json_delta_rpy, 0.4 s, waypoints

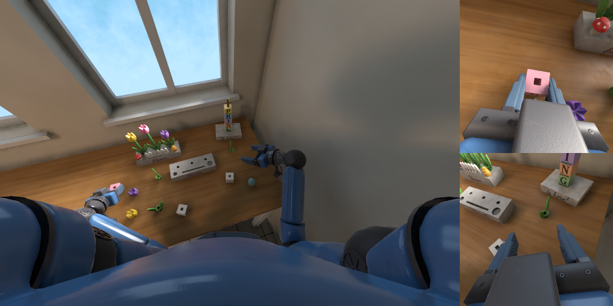R 499 -88 894, 51 64 -58, 79 -62 0, 72. L 353 524 814, 71 22 -67, 29 -96 0, 37. Base. Head 0 56. Camera 101 0 1492, 56 0 -83, 0 -100 0

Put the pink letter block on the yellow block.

{"right": {"position": {"x": 0.0, "y": -0.2, "z": 0.0}}, "left": {"position": {"x": 46.0, "y": -53.1, "z": 56.9}, "rotation": {"roll": 0.0, "pitch": 0.1, "yaw": -1.0}, "grip": 0.26}, "base": {"forward": 0.0, "left": 0.1, "turn_left": 0.0}}
